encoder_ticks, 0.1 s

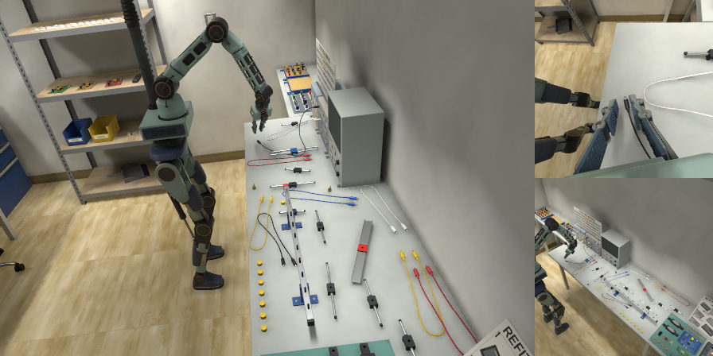R joints 6 46 3 111 38 43 -148, 428 101 92, -18 47 -86, 93 37 0, 26. Torso joints 444. Base. Camera 457 -1773 994, -1 84 -55, 99 -6 -10
2122,2576,2084,3309,2475,2542,362,26,444,0,0,2048

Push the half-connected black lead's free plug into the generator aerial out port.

2132,2616,2094,3298,2481,2515,345,26,444,0,0,2048
